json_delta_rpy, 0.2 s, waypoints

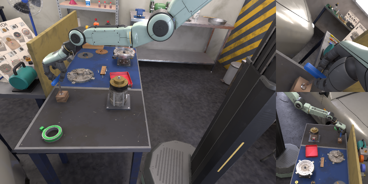R 810 112 138, 9 -4 -100, 97 24 8, 11, tips 20 40 148, 30 71 150, 8 70 150, -14 51 68. Base. Camera 291 645 582, 14 -78 -61, -96 -25 9

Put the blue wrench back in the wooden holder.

{"arm": {"position": {"x": 0.3, "y": 0.3, "z": -5.5}, "rotation": {"roll": 0.0, "pitch": 0.0, "yaw": 6.3}, "grip": 0.00, "thumb": {"thumb_x": 1.0, "thumb_y": 16.0, "thumb_z": -5.0}, "index": {"index_x": -1.2, "index_y": -8.0, "index_z": -3.0}, "middle": {"middle_x": -0.9, "middle_y": -8.0, "middle_z": -3.5}, "ring": {"ring_x": 0.1, "ring_y": -0.8, "ring_z": 0.5}}, "base": {"forward": 0.1, "left": 0.0, "turn_left": 0.0}}
